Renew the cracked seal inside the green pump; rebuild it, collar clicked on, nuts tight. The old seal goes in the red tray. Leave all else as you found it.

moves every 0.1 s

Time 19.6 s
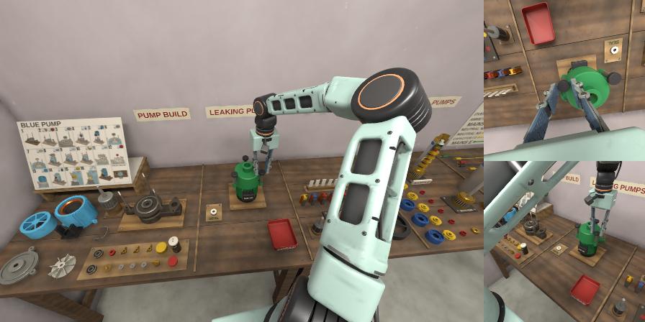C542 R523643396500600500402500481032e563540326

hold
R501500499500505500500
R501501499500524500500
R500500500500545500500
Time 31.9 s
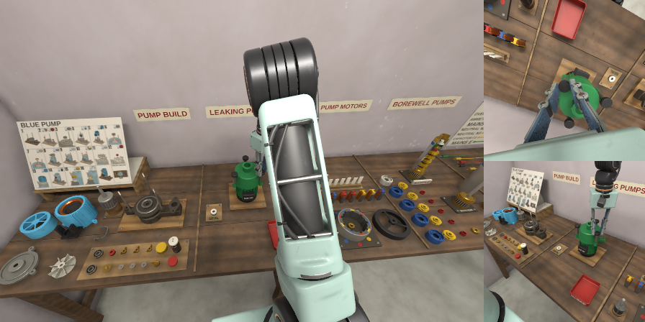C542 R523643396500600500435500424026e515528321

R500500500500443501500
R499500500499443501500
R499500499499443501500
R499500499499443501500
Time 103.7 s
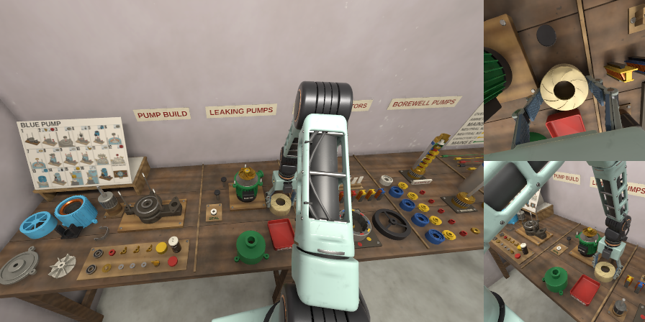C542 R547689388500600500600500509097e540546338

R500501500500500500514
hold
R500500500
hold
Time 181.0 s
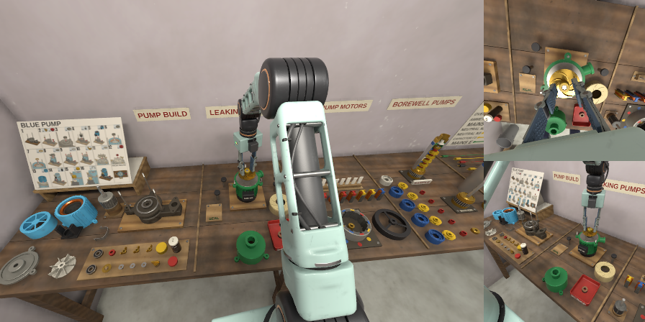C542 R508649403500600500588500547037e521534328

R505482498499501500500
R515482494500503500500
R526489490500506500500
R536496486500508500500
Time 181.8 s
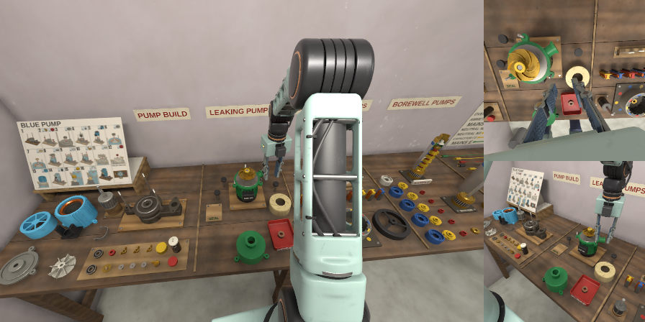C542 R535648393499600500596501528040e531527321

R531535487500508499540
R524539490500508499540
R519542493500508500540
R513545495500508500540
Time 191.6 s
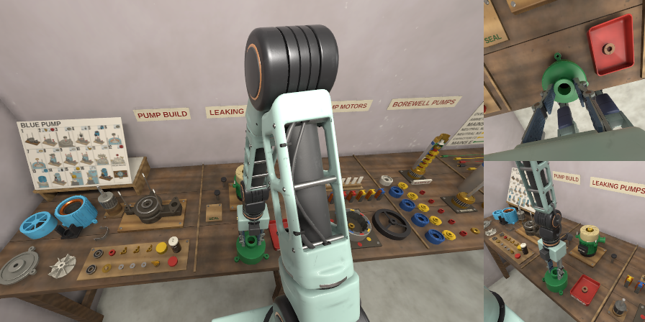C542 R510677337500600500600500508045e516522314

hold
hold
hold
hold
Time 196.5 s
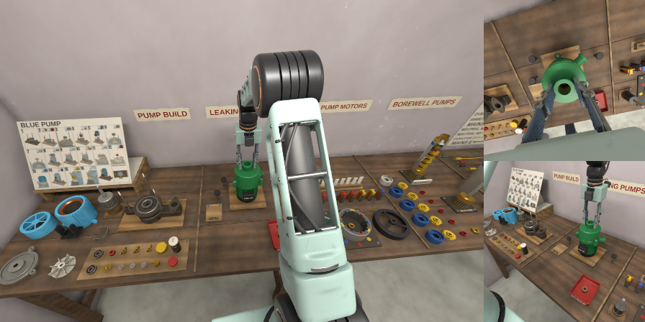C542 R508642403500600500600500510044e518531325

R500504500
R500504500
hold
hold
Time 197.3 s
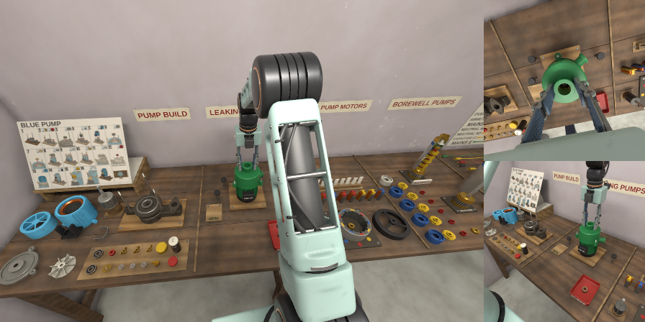C542 R508644403500600500600500510052e518532326

hold
hold
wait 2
R500487500
R499474500500501500484
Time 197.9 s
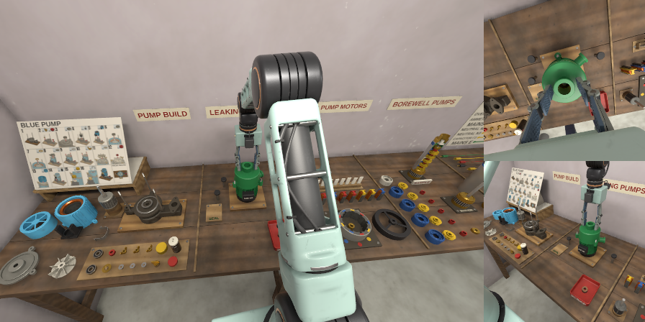C542 R508642403500600500600500510057e518531325

R494469504
R486475508500501500500
R475486515499502500500
R467497520499502500500
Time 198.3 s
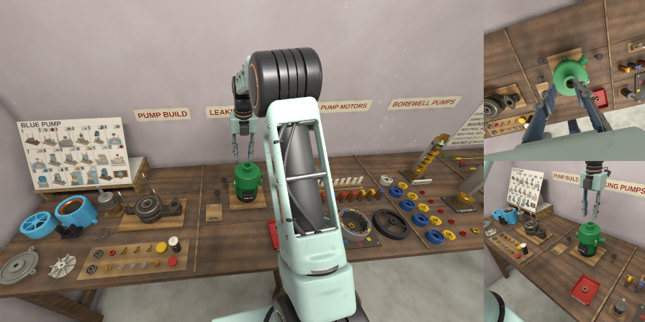C542 R502631406500600500600500507041e516531325

R463513522500502500500
R465525522500502500500
R469535519501502500500
R474542516501502500500
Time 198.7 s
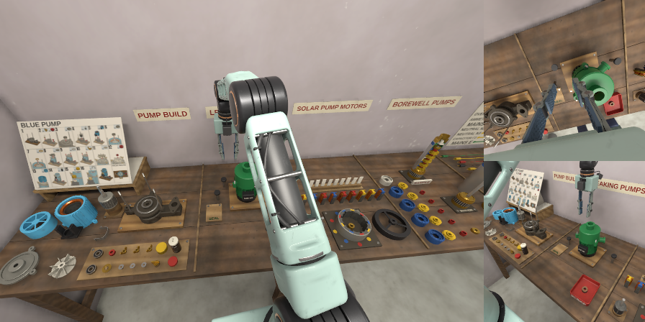C542 R487641415500600499600500504041e508545334

R481545512
R486548509501502501500
R491548506
R494547504501502500500
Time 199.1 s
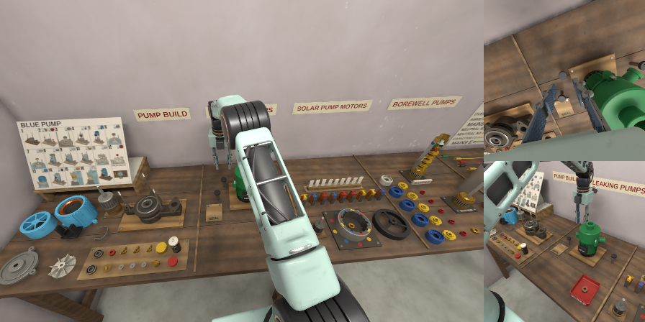C542 R481661420500600500600500502041e503560341

R496540502
R498530501501502500500
R500514501
R501505500
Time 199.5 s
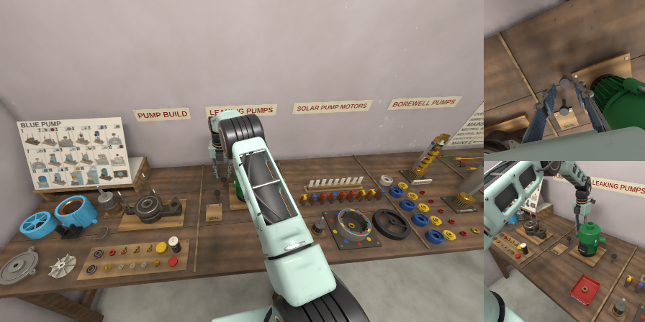C542 R479675420501600500600499499041e501568343

hold
hold
R500505499
R500512498
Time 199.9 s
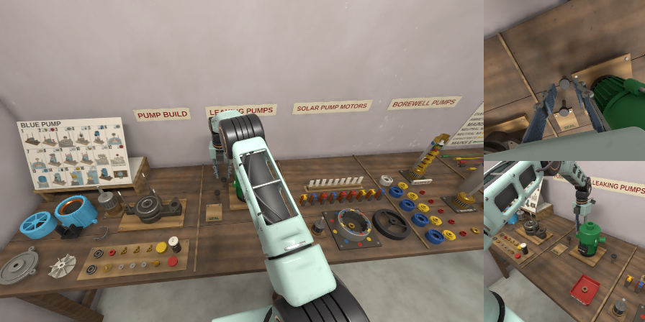C542 R480675420500600500600500499041e502568344

R500513498
R500510500
R500505500
R500502500
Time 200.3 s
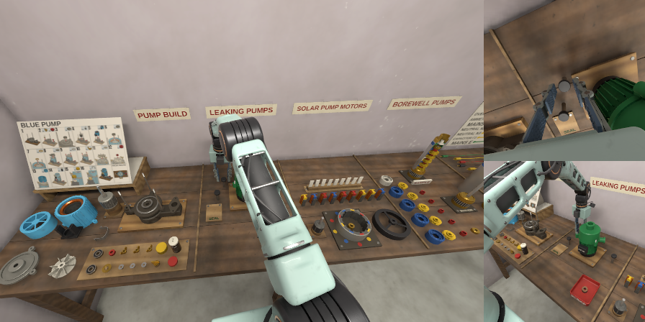C542 R480680420500600500600500499041e501570344

hold
R500500500500500501479
hold
hold
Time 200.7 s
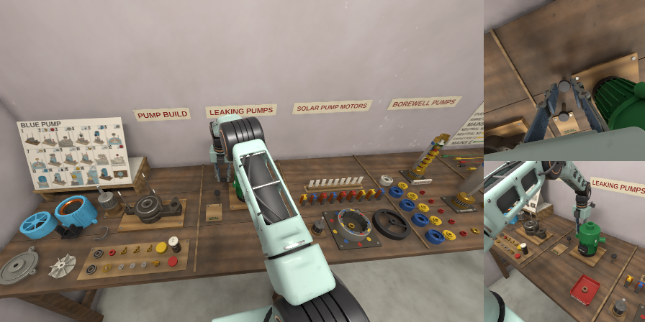C542 R480680420500600500600500499027e502570344

hold
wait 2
R500500500500500500493
hold
hold
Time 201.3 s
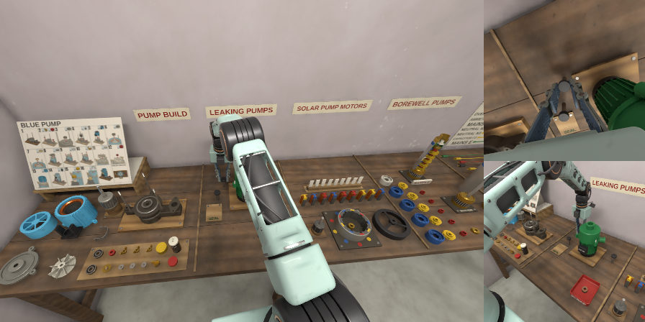C542 R480680420500600500600500499026e502570344

hold
hold
hold
hold
R500489500499486500500
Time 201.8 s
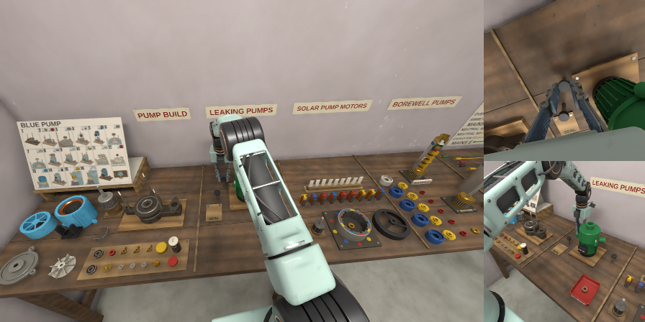C542 R480680420500600500600500502026e502570344

R500478500499470500500
R501469500500459500500
R502467499500452500500
R503464500500449500500
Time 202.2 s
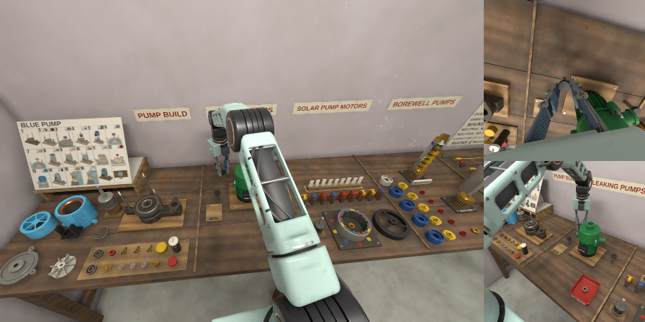C542 R480666420500600500578500562026e506563343

R505464500500449500500
R508465500500448500500
R511466500499448500500
R514467500499449500500
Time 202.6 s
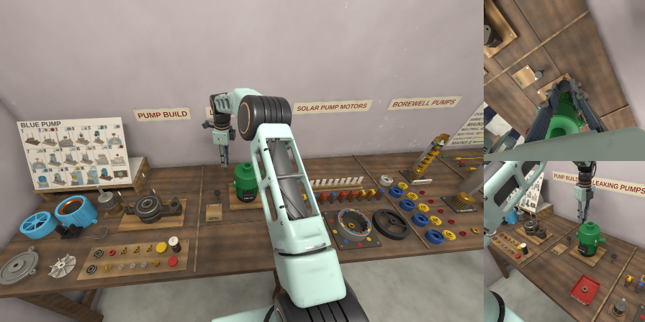C542 R483652420500600500520500598026e513555341

R517469500500449500500
R522471500500447500500
R526474500499447500500
R529481500499449500500
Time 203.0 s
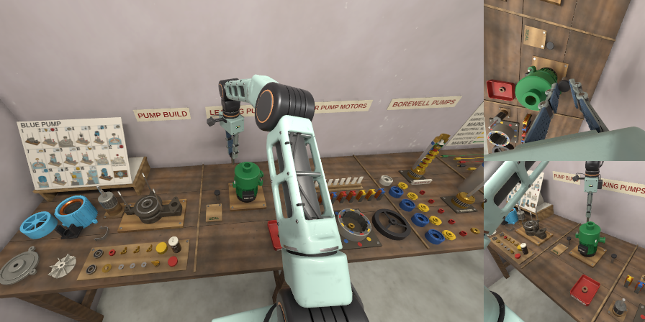C542 R493639420500600500445500584026e522549340

R531486500500448500500
R528494499500448500500
R523501499500448500500
R515507500500448500500
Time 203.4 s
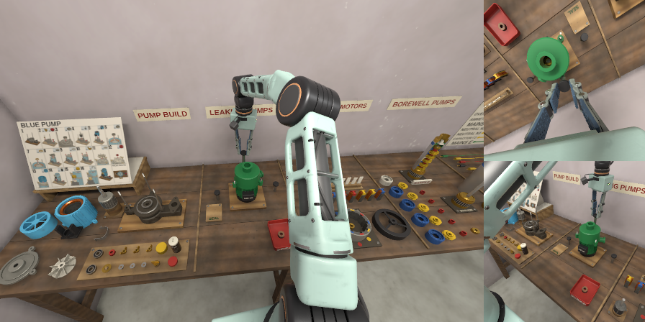C542 R505636419500600500402500520026e533546338

R508509500499452500500
R502506500499471500500
R500502500500489500500
hold
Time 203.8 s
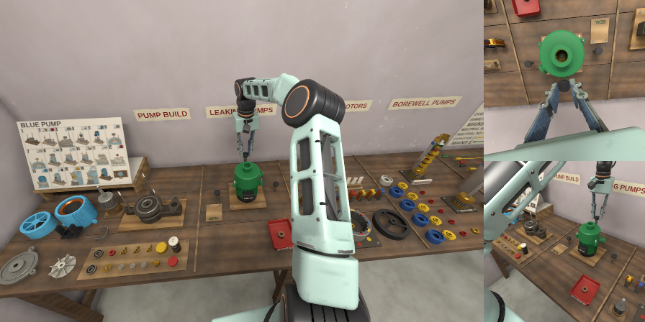C542 R507639419500600500404500473026e537549339

hold
hold
R501502500
R501503500
R500505500
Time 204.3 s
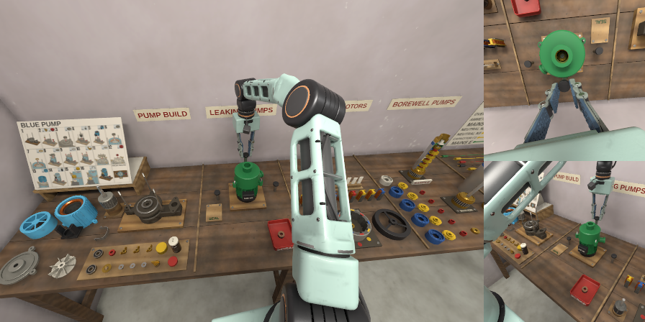C542 R507639419500600500404500474026e537549339

R500505500
R500505500
R500504500
R500504500
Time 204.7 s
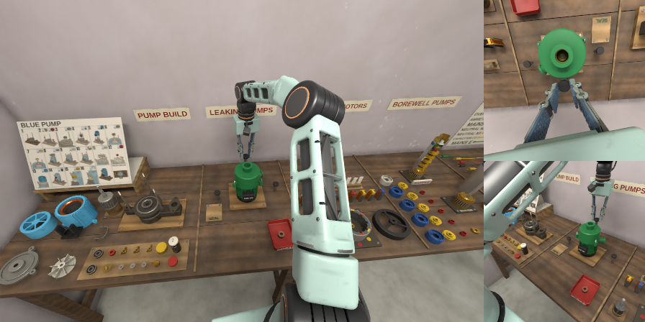C542 R507641419500600500404500474026e537549340

R499504500
R499504500
R500504500
R500503500500500500504
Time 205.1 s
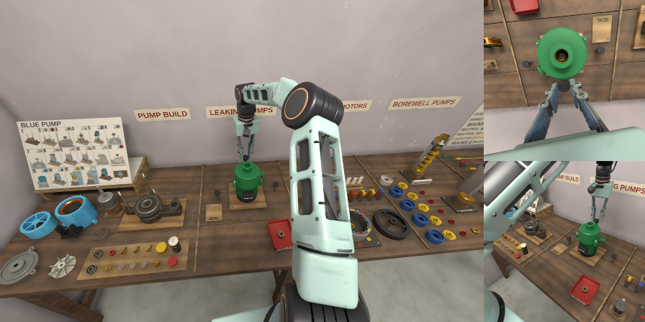C542 R507643419500600500404500474026e537550340

hold
hold
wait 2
R500502499500524500500
R500502499500548500500
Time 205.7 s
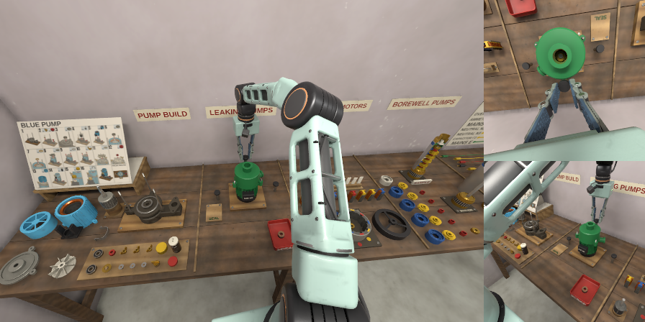C542 R507643420500600500401500487026e536550340

R500502499500557500500
R500502499500557500500
R500502499500557500500
R500502500500557499500
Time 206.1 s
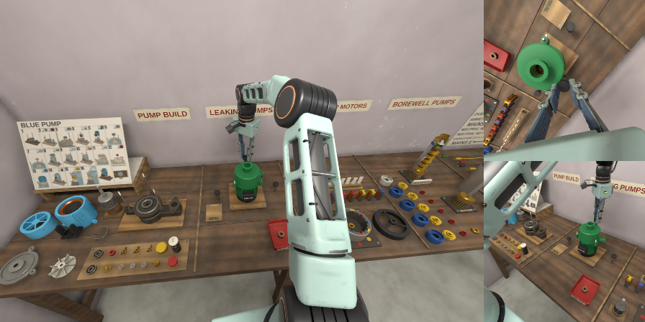C542 R507643419499600500426499567026e531547339

R500502500499557499500
R500502500500557500500
R500502500500558500500
R500502500500559500500
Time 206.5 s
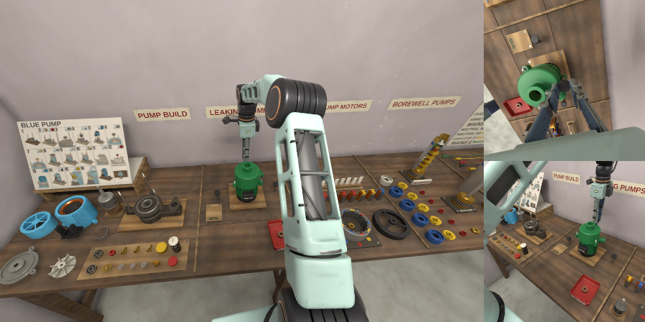C542 R507643420499600500503500600026e526546338

R500502500500558499500
R500502500500558499500
R500502500500556500500
R500502500500558500500
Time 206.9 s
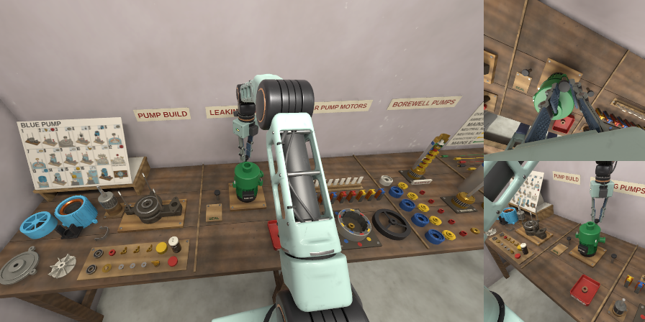C542 R507643419500600500578500562026e521545337

R500502500500557499500
R500502500500557499500
R500502500500557500500
R500502501500557500500
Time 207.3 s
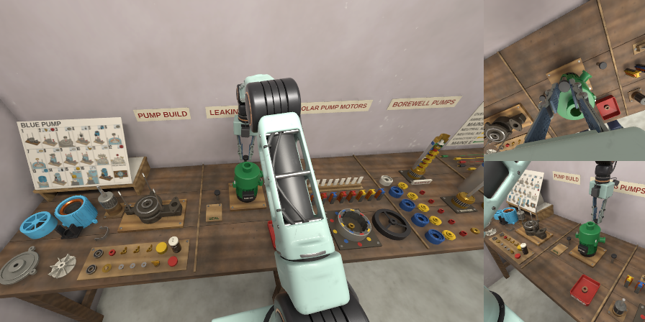C542 R507643419500600500598501481026e515545336

R501502501500557499500
R501502500500557499500
R501502500500558499500
R501502500500558500500
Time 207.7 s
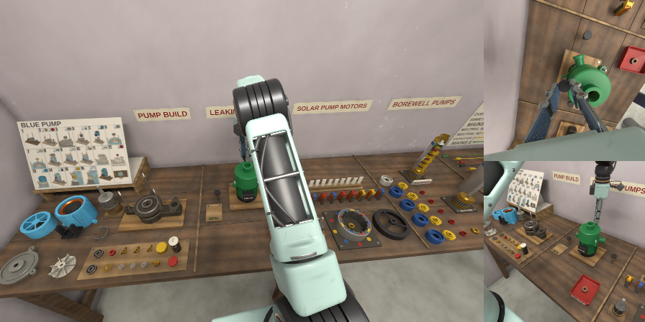C542 R507643419500600500550500413026e510546336

R501502500500558500500
R501502500500557499500
R501502500499558499500
R501502500500558500500
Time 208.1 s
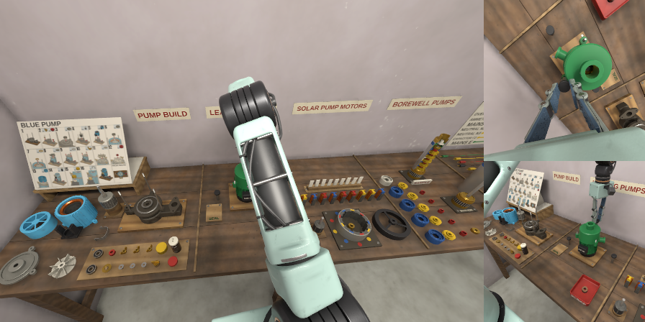C542 R507643419500600500476500403025e504548335

R501502500500557499500
R501502500500558499504
R501502500500558499500
R501501500500554499500
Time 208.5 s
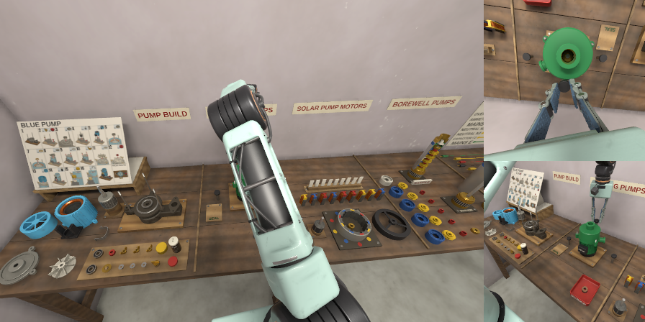C542 R507644419499600500406500465025e500550335

R501501500500534499500
R501501500500511499513
hold
R500501500500500500500
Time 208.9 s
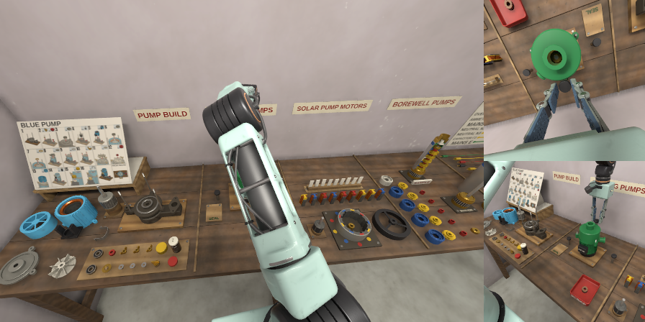C542 R507644419500600500400500494036e498551334

hold
R500500500500496500500
R500500500500476500500
R500500500500455500500
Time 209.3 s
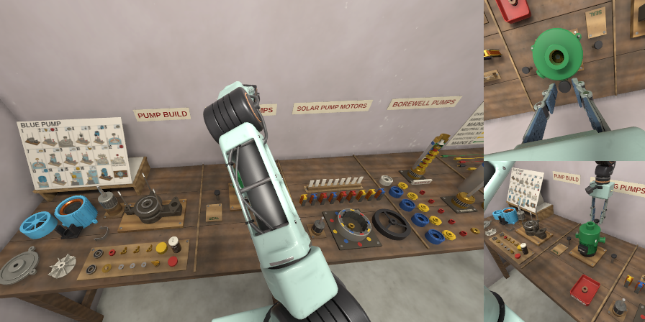C542 R507644419500600500401500487038e499551335

R500500500500445500500
R500499500500443500500
R500499500500442500500
R500500500500443500500
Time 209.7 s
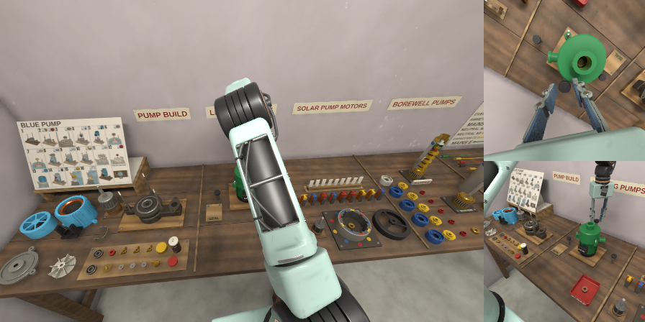C542 R507644419500600500451500413038e504548335

R500500500500443500500
R500500500499444500500
R500500500499443500500
R500500501500443501500
